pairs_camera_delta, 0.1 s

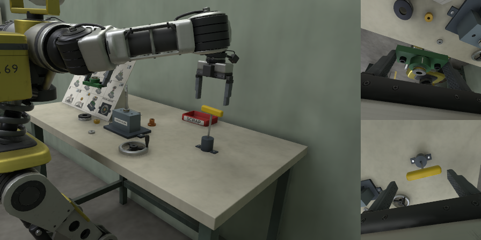R 106 -73 932, -6 95 30, 75 24 -62, 104. L -348 -160 1137, -33 93 -14, 83 22 -51, 96. Base. Camera 388, 6 -95 -30

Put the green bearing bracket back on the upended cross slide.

R: position x=+0 y=+0 z=+0 | L: position x=+41 y=-12 z=-25 rotation rx=-0.1 ry=+1.9 rz=+0.6 grip=-10
